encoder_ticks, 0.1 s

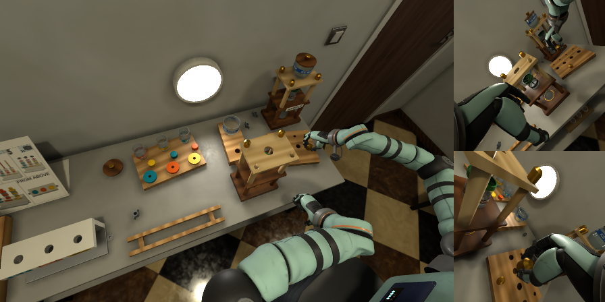R joints 44 66 -33 109 78 -84 64, 528 -294 237, 0 -1 -100, 100 9 0, 16, tips 12 24 104, 21 51 105, 5 53 104. L joints 112 40 -82 128 97 -97 132, 364 -26 334, 0 0 -100, -97 25 0, 40, tips 12 -3 105, 12 -75 105, 6 -36 62. Torso joints 287. Base. Camera 390 287 965, 37 -34 -87, -58 -81 7
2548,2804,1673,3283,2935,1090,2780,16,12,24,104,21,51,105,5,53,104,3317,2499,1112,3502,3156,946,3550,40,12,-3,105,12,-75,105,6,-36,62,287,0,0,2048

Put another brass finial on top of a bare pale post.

2618,2796,1669,3295,3022,1053,2741,1,14,34,101,19,45,103,5,49,103,3317,2498,1112,3502,3156,946,3550,40,12,-3,105,12,-75,105,6,-36,62,287,0,0,2048
